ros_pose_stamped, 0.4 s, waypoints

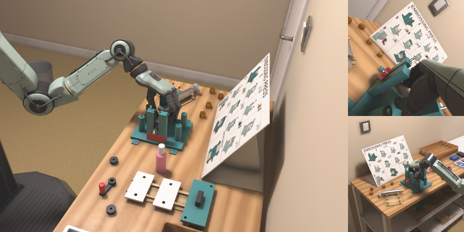R 654 194 79, 17 -24 -96, 98 3 17, 41, tips 28 27 149, 28 85 150, 6 88 150, -16 60 105. Camera 938 -666 774, -22 76 -61, 95 31 5
pose: {position: {x: 0.6537, y: 0.1943, z: 0.0789}, orientation: {x: 0.697, y: 0.701, z: -0.023, w: 0.147}}
gripper: {position: 0.0406}
thumb: {thumb_x: 0.0276, thumb_y: 0.0269, thumb_z: 0.1488}
index: {index_x: 0.0276, index_y: 0.0849, index_z: 0.1498}
middle: {middle_x: 0.0056, middle_y: 0.0883, middle_z: 0.1500}
ring: {ring_x: -0.0155, ring_y: 0.0599, ring_z: 0.1051}

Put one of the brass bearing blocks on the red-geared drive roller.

pose: {position: {x: 0.6488, y: 0.2017, z: 0.1372}, orientation: {x: 0.697, y: 0.701, z: -0.023, w: 0.147}}
thumb: {thumb_x: 0.0272, thumb_y: 0.0271, thumb_z: 0.1486}
index: {index_x: 0.0279, index_y: 0.0848, index_z: 0.1503}
middle: {middle_x: 0.0064, middle_y: 0.0888, middle_z: 0.1500}
ring: {ring_x: -0.0155, ring_y: 0.0673, ring_z: 0.1170}
